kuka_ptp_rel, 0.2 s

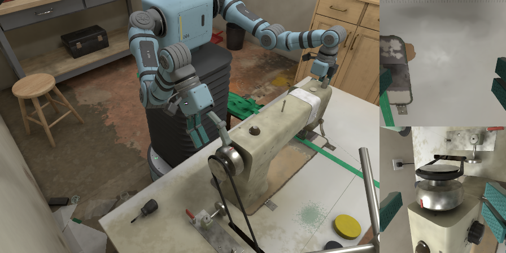R joints 59 26 90 24 -111 -91, 569 -355 1013, 62 -2 -78, -78 0 -62, 101. L joints 68 2 46 1 -114 -2, 552 233 871, 0 0 -100, 0 100 0, 120. Torso joints 242. Camera 893 -698 1509, -56 46 -68, 65 76 -3

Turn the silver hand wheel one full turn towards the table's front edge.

R: PTP_REL {A1 0.77, A2 -2.23, A3 0.33, A4 -2.18, A5 -1.08, A6 0.13}
